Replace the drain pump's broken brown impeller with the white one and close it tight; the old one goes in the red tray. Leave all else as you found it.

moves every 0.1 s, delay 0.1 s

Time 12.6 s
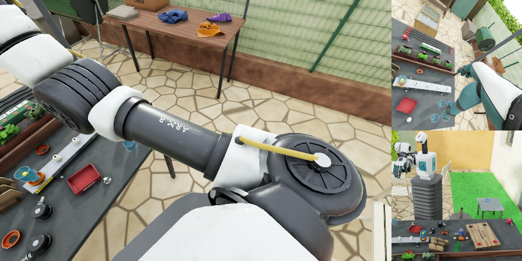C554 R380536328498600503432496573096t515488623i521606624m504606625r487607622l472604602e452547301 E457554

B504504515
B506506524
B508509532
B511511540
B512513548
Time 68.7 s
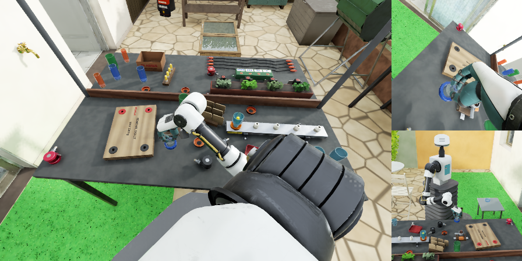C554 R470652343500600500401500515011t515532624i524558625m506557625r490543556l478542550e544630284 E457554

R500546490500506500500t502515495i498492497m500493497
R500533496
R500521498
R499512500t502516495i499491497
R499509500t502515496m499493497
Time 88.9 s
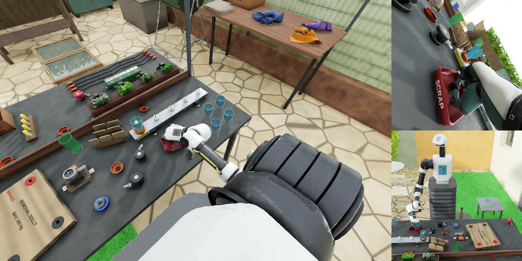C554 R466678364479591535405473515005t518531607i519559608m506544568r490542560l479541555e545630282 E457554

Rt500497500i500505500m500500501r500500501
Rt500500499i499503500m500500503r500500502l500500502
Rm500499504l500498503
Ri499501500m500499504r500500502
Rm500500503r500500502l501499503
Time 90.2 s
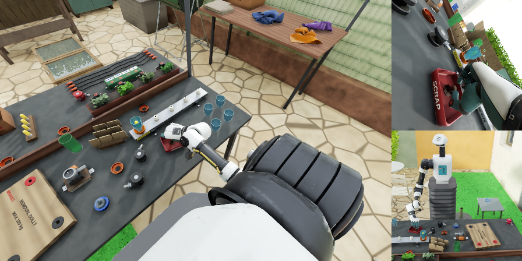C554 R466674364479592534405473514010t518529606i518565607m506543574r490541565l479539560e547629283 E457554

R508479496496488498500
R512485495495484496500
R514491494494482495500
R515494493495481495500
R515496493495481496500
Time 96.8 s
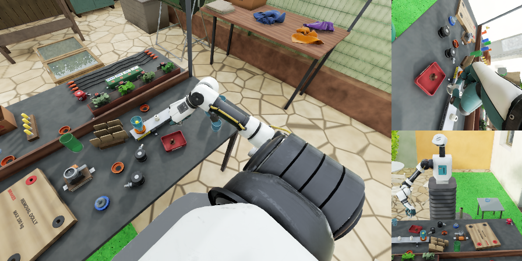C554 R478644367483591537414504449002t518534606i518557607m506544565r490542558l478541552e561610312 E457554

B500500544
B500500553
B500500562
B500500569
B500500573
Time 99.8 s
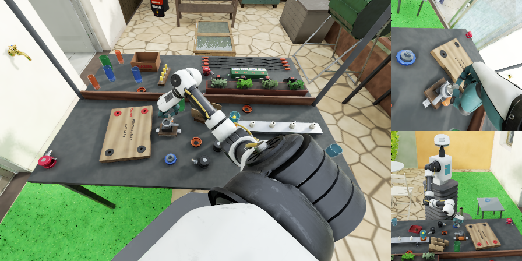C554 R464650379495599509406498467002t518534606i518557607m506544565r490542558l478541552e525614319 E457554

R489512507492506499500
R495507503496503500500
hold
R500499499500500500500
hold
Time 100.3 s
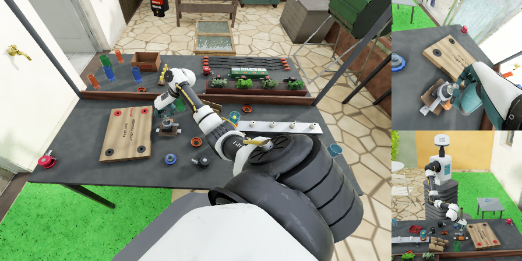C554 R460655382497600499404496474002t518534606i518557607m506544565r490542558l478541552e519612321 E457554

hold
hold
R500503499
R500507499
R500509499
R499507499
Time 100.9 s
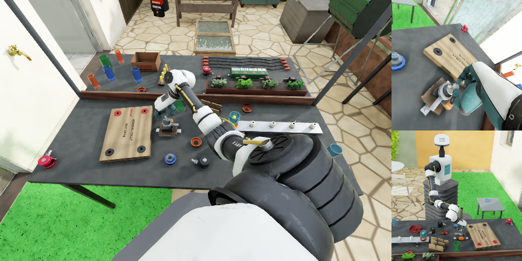C554 R460657382497600499404497474002t518534606i518557607m506544565r490542558l478541552e519612321 E457554

R499505499
R500504499
R501502498
R500500498
hold
hold
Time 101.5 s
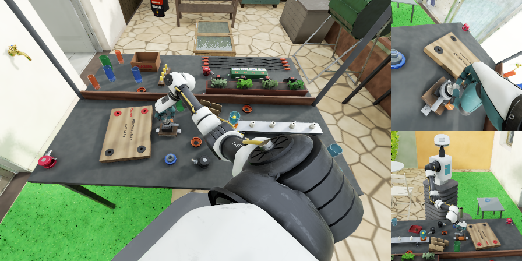C554 R460660382497600499404496474002t518534606i519557607m506544565r490542558l478541552e518612321 E457554

Rt501506498i501494497r500501500
R500501499t501509497i501492496r500501499
R501504499t501509496m500500499l500501499
R501508498i502491495
R501512498i502491496r500501499
R501516498m500501499
R501520497
R501522497
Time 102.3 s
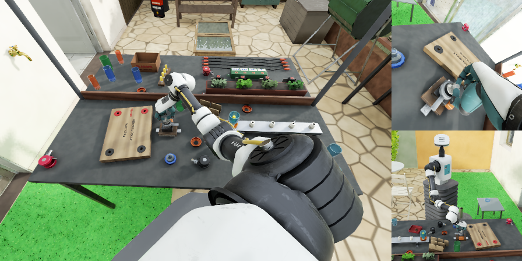C554 R459661383496600500404496474002t518535605i519557607m506545563r490543556l478542551e517612322 E457554

R502522497
R501519498
R501519497500501499500
hold
hold
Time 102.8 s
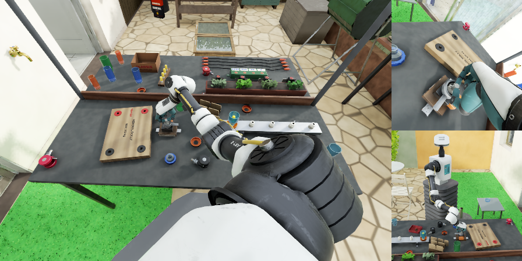C554 R459664384495600501403496474002t518535605i520558606m506545563r490543556l478542551e516612322 E457554

hold
hold
R501512497
R501507498
R501501498
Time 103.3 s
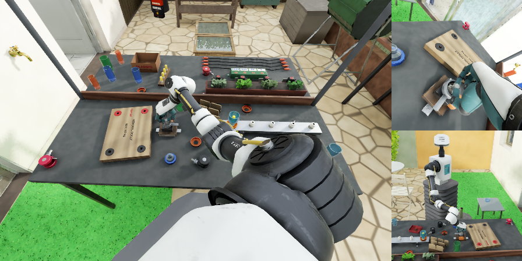C554 R459664383496600500403496474002t518535605i520558607m506545563r490543556l478542551e517612322 E457554

R500497498
R500496498
hold
Ri501491495
Rt501509495
hold
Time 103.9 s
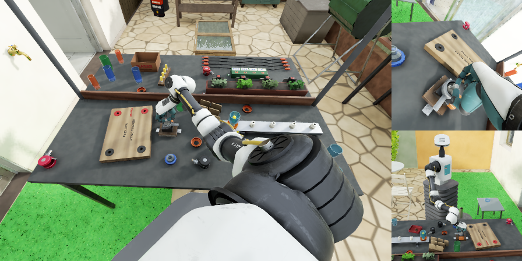C554 R460663382497600500403497475002t517535606i519557608m506545563r490543556l478542551e518613320 E457554

R501499498
R501502498
R501506498
R501508498
R501511498
R501514498
R501517498
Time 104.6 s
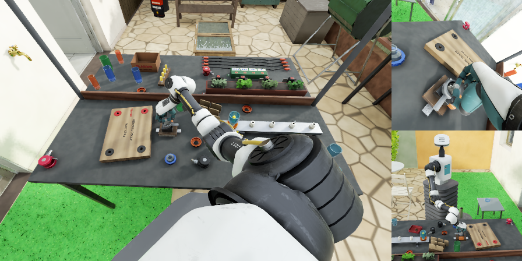C554 R459664383496600500403496474002t518535605i519557607m506545563r490543556l478542551e517612321 E457554

R501520497
R501522497
hold
hold
hold
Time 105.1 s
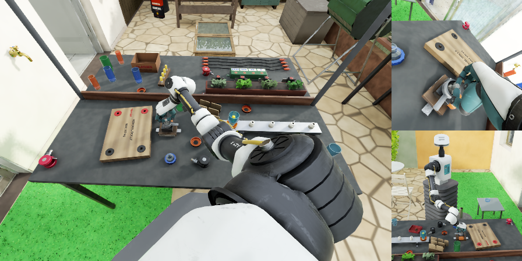C554 R459664384495600501403495474002t518535604i519558606m506545563r490543556l478542551e516612323 E457554

R501522496
R501524496
hold
R501524496
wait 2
R501519496
R501514497
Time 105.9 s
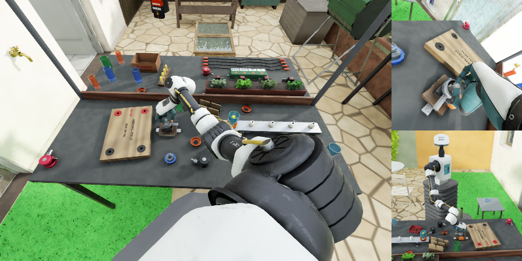C554 R459664385495600501403495474002t518535604i519558605m506545563r490543556l478542551e515612323 E457554

R501509497
R501504497
R500499498
R500496498
R500495498
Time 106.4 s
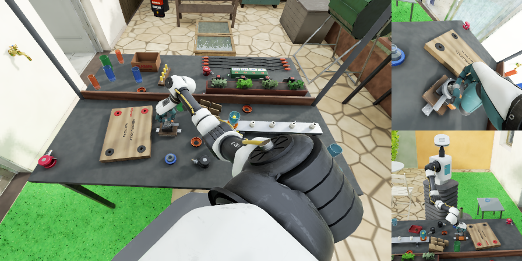C554 R460664383496600499403496474002t518535605i519557607m506545563r490543556l478542551e518612320 E457554

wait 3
Rt501505498i501495498
R501498498t500500499i500499500
Rt500498500i500502500
Rt500495500i499504499
Rt500490500i499511499m500499503r500499502l500499501
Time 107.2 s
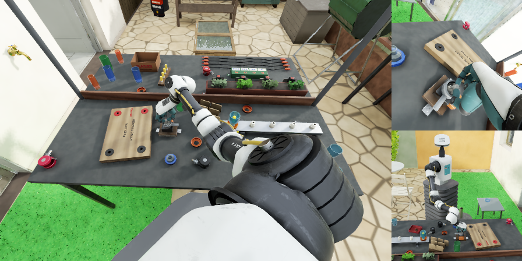C554 R460663382497600500403497475004t517533606i519559609m506545563r490543556l478542551e518613320 E457554

R500498499t500492501i498511499m500499506r500500504l500500503
R499494499t500496501i499507500r500499504l500499504
R499490499m500500506r500499503l501497504
R500488499i500499500m500500505r500497504l501498505
R500487498m500499505r500498504
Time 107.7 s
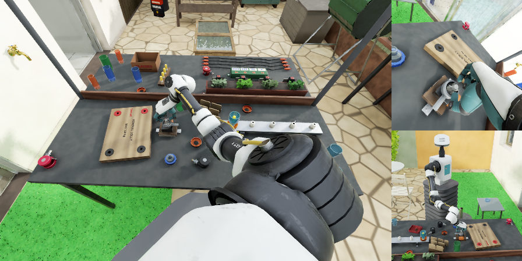C554 R460661382497600500403497474016t517526607i518569608m506544570r490542561l478540556e518612320 E457554

R500483498r500499504
R500478499l500500502
R500476499r500500502
R500479499
R500486498
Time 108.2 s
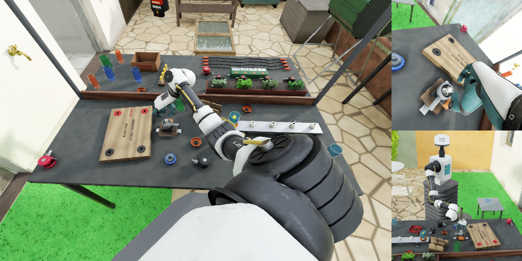C554 R460652382497600500403497475015t517526607i518568608m506543574r490540566l478539560e520612321 E457554

hold
hold
hold
Rt500499501i499501502m500500501
Rt501494508i499508511m499501512
Rt500481516i501523517m498514535
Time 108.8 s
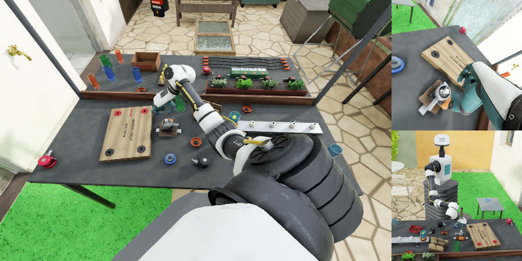C554 R460650382497600500403497475018t517524609i517570611m506543577r490540566l478539560e520611322 E457554

Rt499470516i503532514m499537547
Rt498469508i505525506m501558538
Rt499480501i506511500m502545517
Rt499490498i505505499m501528502
Rm500512499
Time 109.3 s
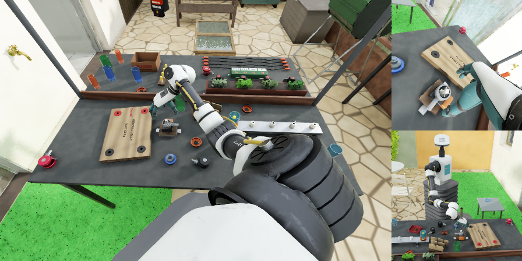C554 R460650382497600500403497475096t516489623i523603625m506599625r490540566l478539560e520611322 E457554

Ri501503499
hold
Rt499502501i500498501m500498500
R501498493t499517501i500489500m500487500
R502498485
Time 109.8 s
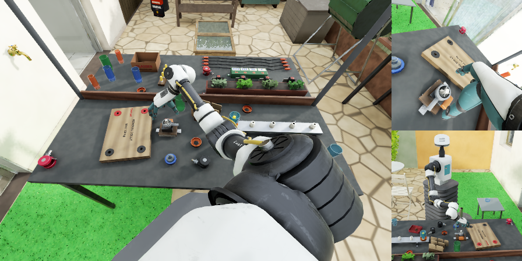C554 R460650382497600500403497475096t515490624i524600626m506602625r490540566l478539560e521612321 E457554

R504498475500501499500t500513500i500490499m500488500
R505497468t501505500i500490499m500488500
R506497464500502499500t501506499i500488500m500488500
R506497464t500501498i500487500m500488500
R505497464500502500500t500509499i500487500m500488500
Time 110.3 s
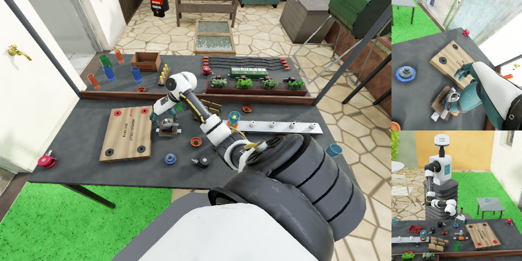C554 R462650367498600500403498477059t515507625i524581625m506582625r490540566l478539560e530619312 E457554

R505498464500502500500t500510500i500495500m500490500
R505500463500502499500t500511500i500496500m500495500
R505502463t500506500i500500501m501500500
R505506465499502499500i500496500m500498500r500500499l501500499
R505512467499502499500t500504500i500497500m500498500r500501500l501500500
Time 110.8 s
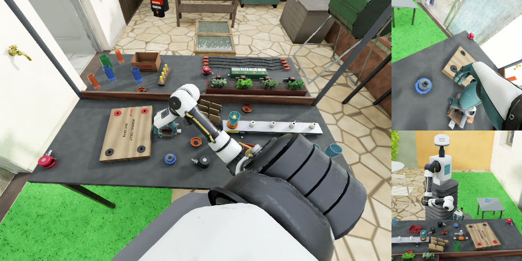C554 R465651350499600500402499480041t515518624i524574626m506573625r490540566l478539560e538625300 E457554

R504518471500502499500t500501500i500498500m500499500
R503523474500502499500t500508499i500496499m500497499r500500499l500500499
R502524480t500501500i500499500m501500500r500499500l500500501
R502522485500501499500t500507499i500497499m500497499r500500499l500500499
R501515491t500499500i500502500m500501500r500500501l500500501
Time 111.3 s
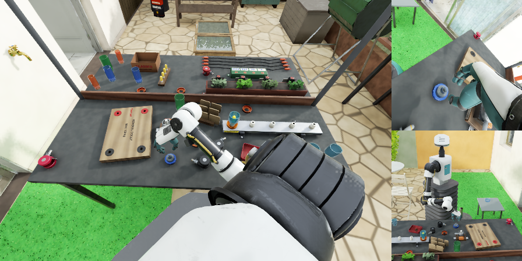C554 R467662339500600500402500483032t515523624i524570625m507570625r490540566l479539560e540630287 E457554

R500507496
Rm500502501
hold
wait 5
R498505500
R498510500
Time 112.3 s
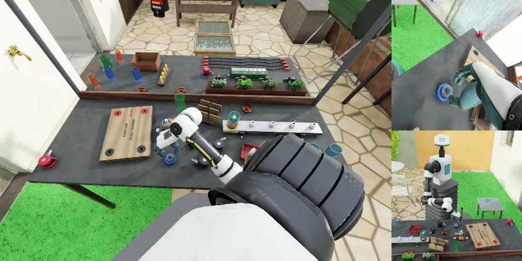C554 R467664338500600500402500483034t515522624i524571625m506572625r490540566l478539560e539630285 E457554

R498513500
R499512500500500501500t500504501i500496501m500496500
R499511499
R500509499t500502500i500499500m500498500l500500499
R500506499t500510498i499496499m500494499r500500498l500500498
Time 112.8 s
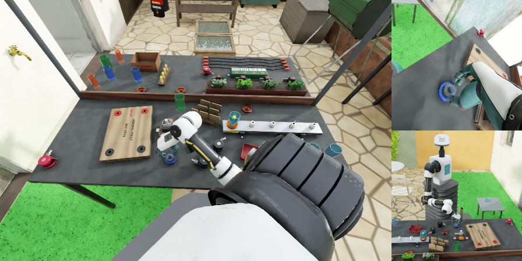C554 R467670339500600500401499483028t515525625i524568626m506569625r490540566l478539560e539631284 E457554

Rt500501500i500499500m500499500r500501500l501500500
Rr500500501
Rt500502500i501496500m500496500r500500501
Rt500504500i500494500
Rt500505500i500494500m500495500
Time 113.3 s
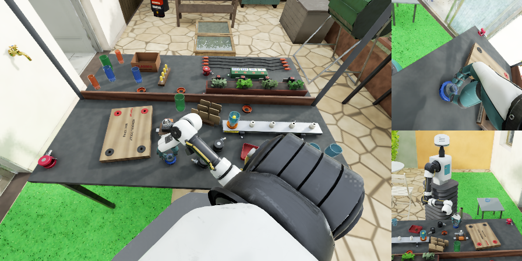C554 R467672339499600500401499483021t515529624i524565626m506565625r490540566l479539560e539631284 E457554

Rt500504500i500495500m500495500
Rt500499500i500499500m500495500
Rm500495500
Rt500505499i499496499m500499499
Rt501515496i499492498m500497498r500500497l500500498
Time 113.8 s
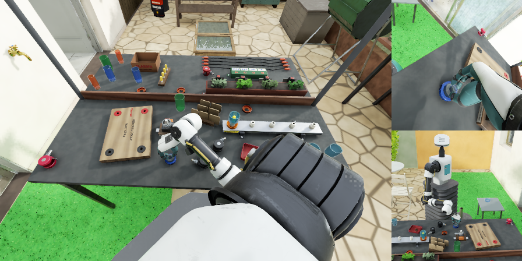C554 R467672339499600500401499483015t515530625i524561626m506558626r490540566l479539560e539631284 E457554

Rt501516496l500500497
Rt502516495i499492497m499495497r500500497
Ri498491497m499494497r500500497l501500497
Rt502515495r500500497
Rt502515495r500500497l501501498
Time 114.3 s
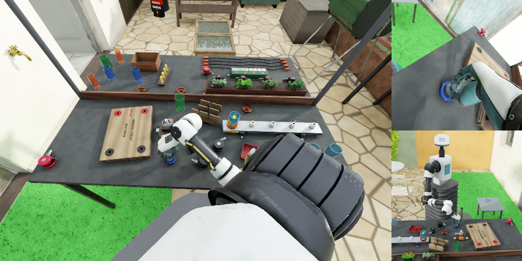C554 R467672339499600500401499483011t515533624i524560626m506559625r490540562l479539556e539631284 E457554

Ri498490497r500500497l500500498
R499496499t502516494i498490496m500494497l500500498
R499491499i498489496r500501497l500500498
R499484500t502517494m500493497l500501498
R499476500t503517494
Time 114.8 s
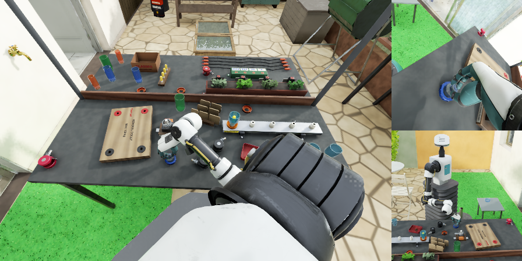C554 R467670338499600500401499483011t514534624i524560626m506559624r491540558l479540553e539630284 E457554

R499467503500502499500t503518494r499501499l500501499
R498456507500505500500i497489496r499501499l500501499
R497451514500507500500
R496452522500508500500t503519494i497488496r500501499l500501499
R494460533500510500500t503519493m500493497r500501499
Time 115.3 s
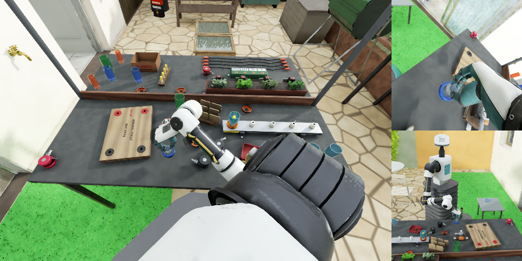C554 R466651343499600500401499490011t515534624i524560626m506559624r490542557l478541551e540627294 E457554

R492472543500510500500t503520493m500492497
R492484550500510500500i498487495r500501499
R491493553500510500500
R491499553500509500500
R492504550500508500500
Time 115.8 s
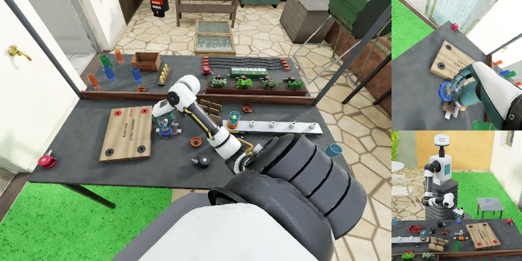C554 R463642365499600499400499507011t515534624i524560626m506559625r490543556l478542551e532621310 E457554

R494506541501507500500
R495507530501506500500
R497506517
hold
hold
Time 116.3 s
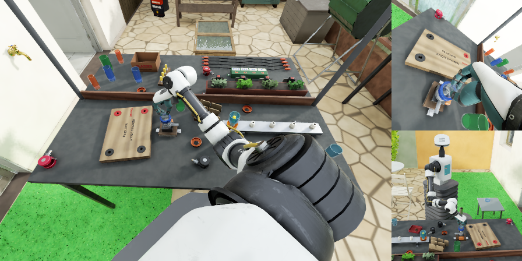C554 R461645381500600499401500516011t515534624i524560626m506559625r490543556l478542551e525617315 E457554

R499498498501501500500
hold
hold
hold
hold
R501498498
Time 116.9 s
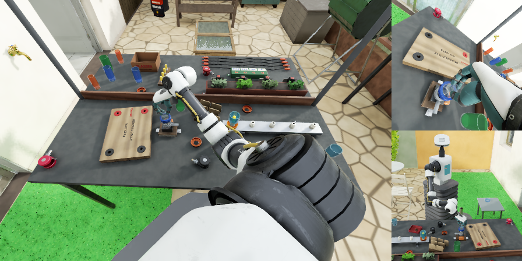C554 R460645382499600500401500517011t515534624i524560626m506559625r490543556l478542551e525617315 E457554

hold
hold
hold
R500503499t504520493i497487495
R501509499500500501500
R501511499500499502500
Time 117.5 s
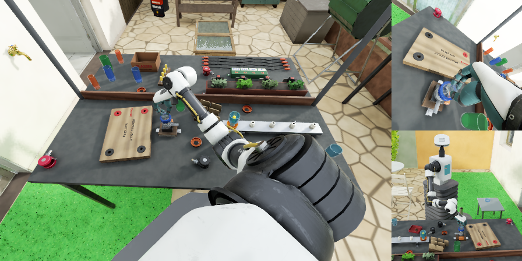C554 R461646382499600500401499516011t515534624i524560626m506558625r490543556l478542551e526618315 E457554

R501509499
R500507499
R500507498500499500500
R500507498501497500500
R500506499501495500500
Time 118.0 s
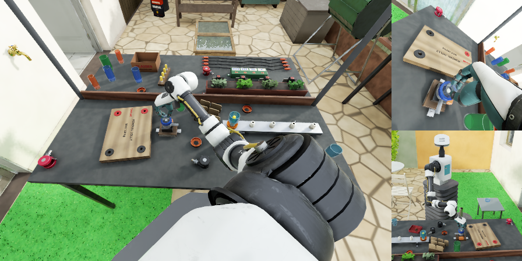C554 R461651382498600500401498515011t515534624i524560626m506558625r490543556l478542551e526618314 E457554

R500504499500490500500
R499502499500484500500
R499501499500481500500
R500501499500482500500
R500499499500488500500
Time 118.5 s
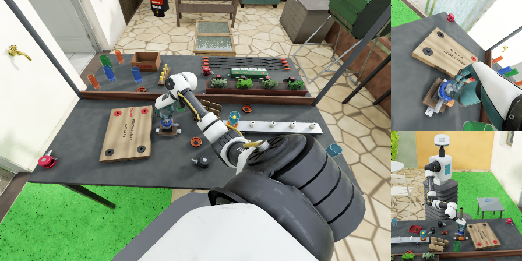C554 R461654382498600500400498492011t515534624i524560626m506558625r490543556l478542551e523615318 E457554

hold
hold
hold
Rt501510497i499493498m500496498
R499499498500499499500t499500500i500499500m500499500
Rt500498500i500502500m500502500
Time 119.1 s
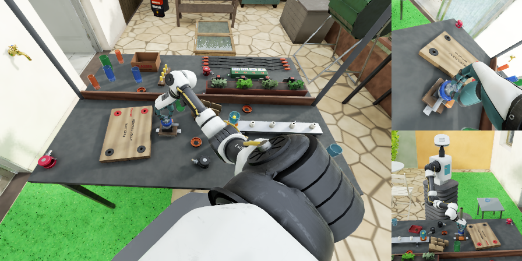C554 R461654382498600499401498485011t515533624i524560626m506558625r490543556l478542551e522614319 E457554

R499498498501498499500t500496500i500504500m500504500
R500498498501497499500t501491500i500511500m500512500r500499502l500499501
R500498498501496498500t500477500i501525499m500525500r500498506l501497503
R500498498500493499500i499522499m500523500r500499504l500499504
R500498498500491500500i499514500m500515500r500497504l500499503
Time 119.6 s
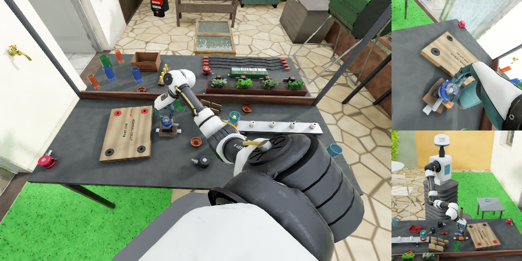C554 R461654381500600500402500481034t515523625i524572626m506571625r490542558l478541552e520614319 E457554

R500498499500487500500t500495500r500499505l500501504
R500498499501485500500t500499500l501499505
R499498499500484500500i500499500
R500498498500484500500r500500502
R500497498500486500500r500500501
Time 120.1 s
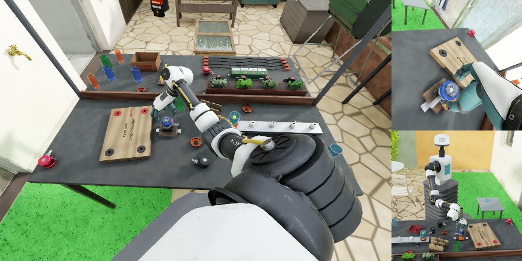C554 R460654381500600500409500458062t515508624i524585626m506585625r490540565l479539559e514609324 E457554

R500498498500487500500
R500498499500490500500
R500498499500491500500
R500502498500490500500
R500506498501489500500
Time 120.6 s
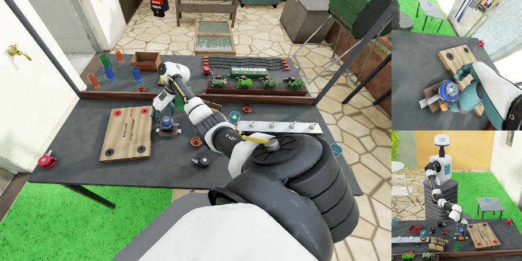C554 R461654381500600500419500441062t515508624i524585626m506585625r490540566l479539559e509604326 E457554

R500509499501488499500
R500510499500487499500
R500509499500487500500
R500508498500488500500
R500504498501492500500
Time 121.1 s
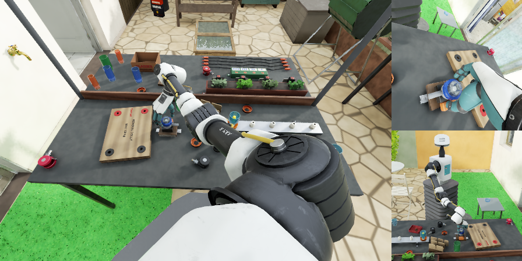C554 R461660381500600500434500425062t515508624i524585626m506585625r490540566l479539559e500596330 E457554

hold
hold
hold
hold
hold
R500498497
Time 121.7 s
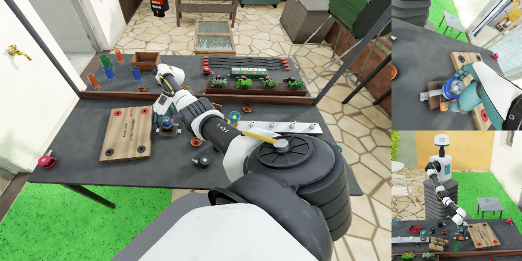C554 R461661381500600501438501422062t515508624i524585626m506585625r490540566l479539559e499595330 E457554

hold
hold
hold
R501498498499501500500t500506500i500495500m500494500
Rt500512500i500489500m500488500
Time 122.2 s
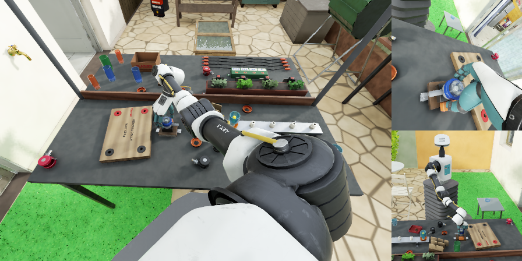C554 R461661381500600500437500422060t515509624i524584626m506585625r490540566l479539559e499595330 E457554

R500497499500503500500i500489500m500488500
R500498498500505500500t501500500i500500499m500500499
R501498499500512500500t501505499i500500499m500499499r500501499l500500499
R501498499500520500500t501513498i499497499m500496498r500500497l500500497
R501499498500530500500t501517497i499493499m500493498l501500497
